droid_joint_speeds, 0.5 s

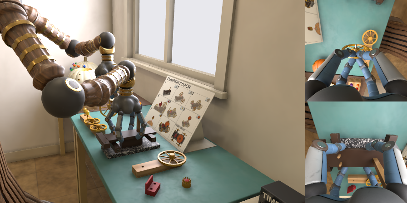R joints 68 52 -106 118 49 -95 93, 522 -240 80, 0 -1 -100, 76 -65 0, 95, tips 0 -57 178, 54 -2 177, -5 57 178, -58 3 178. L joints 38 56 -93 120 59 -100 134, 516 23 184, 1 -7 -100, -58 -81 5, 9, tips 0 15 177, 14 1 178, -1 -14 178, -14 -1 177. Torso joints 462. Base. Camera 196 -1237 546, 39 87 -29, 91 -40 3

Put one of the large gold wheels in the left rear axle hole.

[0.00, -0.01, 0.00, 0.00, -0.01, 0.00, 0.01, 0.59, 0.000, -0.017, 0.005, 0.018, -0.012, 0.006, -0.021, 0.024, 0.008, -0.026, 0.022, 0.010, 0.00, 0.00, 0.00, 0.00, 0.00, 0.00, 0.00, 1.00, 0.000, 0.000, 0.000, 0.000, 0.000, 0.000, 0.000, 0.000, 0.000, 0.000, 0.000, 0.000, 0.000, 0.000, 0.000, 0.000]
